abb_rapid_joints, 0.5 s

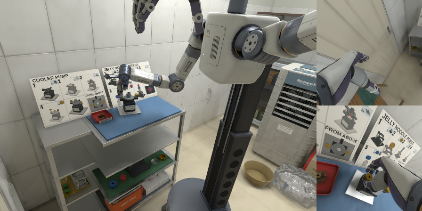R joints 15 10 0 91 -28 -100 75, 516 -387 141, 0 0 -100, 11 -99 0, 25, tips 14 27 124, 24 68 125, 6 67 125, -10 41 57, -22 41 52. L joints 11 115 19 108 109 -75 25, 442 400 646, 0 0 -100, -100 0 0, 96, tips 15 12 123, 21 -106 124, 4 -106 125, -13 -107 122, -28 -104 102. Torso joints 901. Camera 548 763 676, -22 -86 -47, -97 22 6
T_ROB_R: MoveAbsJ [15.4,10.0,-0.4,91.0,-27.6,-99.9,75.4], vmax, fine, tool0;
T_ROB_R: g_MoveTo 24.8;
T_ROB_R: Set_thumb [14.1,27.2,124.2];
T_ROB_R: Set_index [23.9,67.5,125.2];
T_ROB_R: Set_middle [6.3,66.6,125.2];
T_ROB_R: Set_ring [-10.0,41.2,57.1];
T_ROB_R: Set_little [-22.2,41.0,51.7];
T_ROB_L: MoveAbsJ [11.1,114.7,18.6,108.4,108.7,-74.6,25.4], vmax, fine, tool0;
T_ROB_L: g_MoveTo 96.0;
T_ROB_L: Set_thumb [15.0,12.0,123.1];
T_ROB_L: Set_index [21.1,-105.7,124.2];
T_ROB_L: Set_middle [4.0,-106.2,125.3];
T_ROB_L: Set_ring [-12.5,-106.9,121.5];
T_ROB_L: Set_little [-28.1,-104.4,102.2];
Set_torso [901.2];

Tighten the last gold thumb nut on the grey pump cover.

T_ROB_R: MoveAbsJ [1.9,31.3,-2.7,102.1,13.4,-68.2,30.8], vmax, fine, tool0;
T_ROB_R: g_MoveTo 17.6;
T_ROB_R: Set_thumb [15.3,34.4,122.3];
T_ROB_R: Set_index [22.9,64.1,124.2];
T_ROB_R: Set_middle [6.3,63.9,124.2];
T_ROB_R: Set_ring [-10.0,40.1,66.1];
T_ROB_R: Set_little [-21.2,39.0,58.8];
T_ROB_L: MoveAbsJ [10.8,114.8,18.6,108.3,108.7,-74.5,25.4], vmax, fine, tool0;
